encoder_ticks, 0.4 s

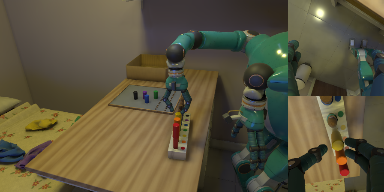R joints 119 22 -77 64 102 -88 -84, 524 98 949, -4 8 -100, -88 47 7, 31, tips 0 -24 145, 12 23 146, -12 24 146. L joints 112 109 -87 125 -75 83 -51, 375 379 956, 0 0 -100, 0 -100 0, 126, tips 0 75 145, 12 -74 147, -12 -74 147. Torso joints 419. Camera 706 899 1411, -5 -90 -44, -100 8 -4
3404,2300,1175,2775,3204,1047,1090,31,0,-24,145,12,23,146,-12,24,146,3327,3294,1053,3470,1192,2995,1464,126,0,75,145,12,-74,147,-12,-74,147,419

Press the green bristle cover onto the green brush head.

3376,2446,1170,2915,3207,1044,1081,32,0,-24,145,12,24,146,-12,24,146,3327,3295,1054,3470,1193,2996,1463,126,0,75,145,12,-74,147,-12,-74,147,419
